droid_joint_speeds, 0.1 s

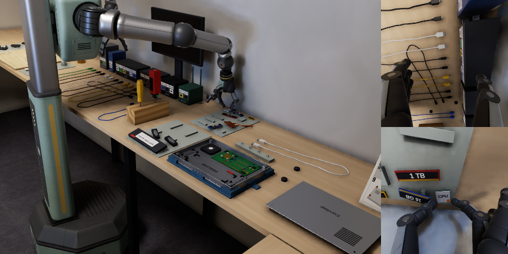R joints 83 37 -103 61 -62 3 1, 680 -324 812, 17 7 -98, -41 91 -1, 27, tips 0 -23 145, 23 103 129, 0 22 147, -23 96 135. L joints 139 78 -137 134 -85 7 -38, 357 378 964, 0 0 -100, 100 0 0, 126, tips 0 76 145, 23 -74 147, 0 -74 147, -23 -74 147. Torso joints 728. Base. Camera -400 -1792 1532, 46 78 -42, 87 -50 2

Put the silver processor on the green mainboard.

[-0.04, -0.01, 0.00, -0.02, 0.04, -0.01, -0.01, 0.79, 0.000, 0.000, 0.000, 0.000, 0.000, 0.000, 0.000, 0.000, 0.000, 0.000, 0.000, 0.000, 0.00, 0.00, 0.00, 0.00, 0.00, 0.00, 0.00, 0.00, 0.000, 0.000, 0.000, 0.000, 0.000, 0.000, 0.000, 0.000, 0.000, 0.000, 0.000, 0.000, 0.000, 0.000, 0.000, 0.00]
